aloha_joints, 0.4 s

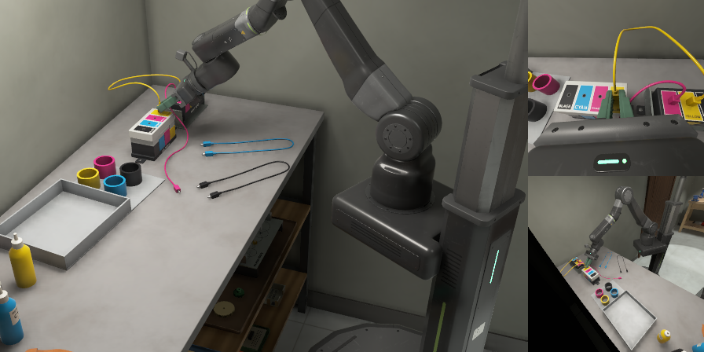R joints -14 53 70 69 20 -83, 741 214 948, 63 48 -62, 61 -80 0, 11. Torso joints 497. Base. Camera -735 1158 1810, 63 -57 -53, -67 -75 1
[-0.239, 0.924, 1.229, 1.211, 0.341, -1.456, 0.10, 0.497, 0.000, 0.000, 0.000]

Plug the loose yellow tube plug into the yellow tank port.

[-0.266, 0.959, 1.210, 1.020, 0.329, -1.264, 0.00, 0.495, 0.000, 0.000, 0.000]
